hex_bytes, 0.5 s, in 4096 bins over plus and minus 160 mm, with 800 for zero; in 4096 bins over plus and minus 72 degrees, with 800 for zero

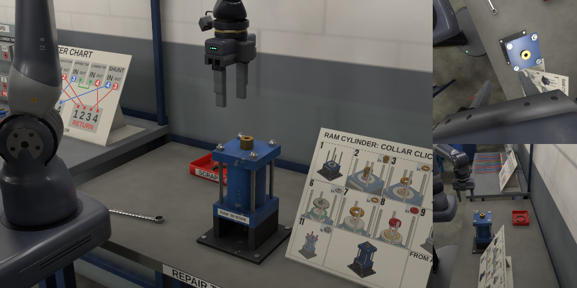R 26 295 1021, 0 100 0, 60 0 80, 60. Base. Camera 665, -1 36 93, 100 2 0

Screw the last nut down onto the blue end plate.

8097F17F37F87FE7C9755800800800
